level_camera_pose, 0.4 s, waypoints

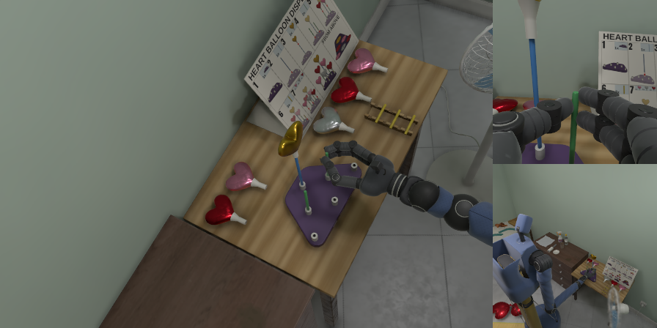R 10 1356 661, -85 10 52, 52 0 85, 3, tips 0 -13 176, 15 12 178, -15 12 178. Base. Camera 1526, -14 89 43, 99 16 0
R502839415415510552552500585003t500500500i500500500m500500500 B500500500

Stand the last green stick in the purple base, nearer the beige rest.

R503842415415510552552500585000t500510496i500492497m500492497
